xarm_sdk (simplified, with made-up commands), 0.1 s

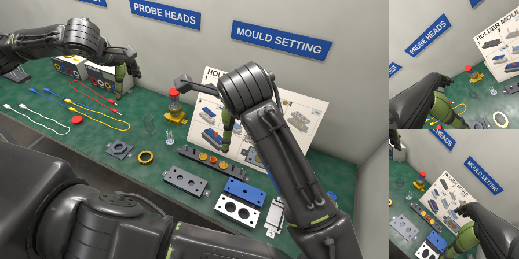R 351 -345 330, 0 0 -100, 100 0 0, 96, tips 15 -12 123, 21 106 124, 4 106 125, -13 107 122, -28 104 102. L 467 -6 294, 0 0 -100, -100 0 0, 96, tips 15 12 123, 21 -106 124, 4 -106 125, -13 -107 122, -28 -104 102. Camera -38 -373 738, 65 20 -73, 31 -95 2
right.set_servo_cartesian([351.4, -344.7, 329.6, -179.9, -0.1, 90.0])
right.set_gripper_position(850)
right.move_thumb(14.9, -12.0, 123.1)
right.move_index(21.1, 105.6, 124.2)
right.move_middle(3.9, 106.3, 125.3)
right.move_ring(-12.6, 106.7, 121.6)
right.move_little(-28.2, 104.4, 102.2)
left.set_servo_cartesian([467.0, -5.8, 293.8, 179.9, 0.1, -90.0])
left.set_gripper_position(850)
left.move_thumb(15.0, 11.9, 123.1)
left.move_index(21.1, -105.6, 124.2)
left.move_middle(4.0, -106.2, 125.3)
left.move_ring(-12.6, -106.9, 121.5)
left.move_little(-28.2, -104.3, 102.2)

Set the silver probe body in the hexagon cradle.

right.set_servo_cartesian([354.2, -346.6, 328.2, -179.4, -0.3, 90.5])
left.set_servo_cartesian([467.1, -5.7, 293.7, 179.9, 0.1, -89.9])
